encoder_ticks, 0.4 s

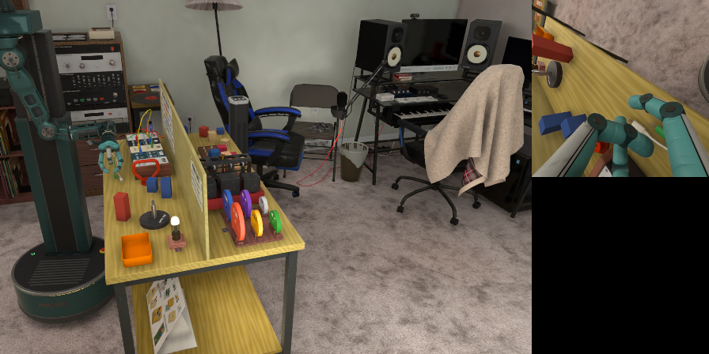R joints -105 8 84 -82 -96 -91, 197 365 896, 66 11 -74, -73 -11 -67, 32, tips 0 29 106, 19 11 153, -19 11 152. Torso joints 744. Base. Camera 2096 829 1792, -89 12 -45, 12 99 3
855,2137,3006,1112,955,1012,32,0,29,106,19,11,153,-19,11,152,744,0,0,2048

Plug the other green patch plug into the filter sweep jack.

785,2152,2964,1152,910,1046,32,0,29,106,19,11,153,-18,11,152,744,0,0,2048
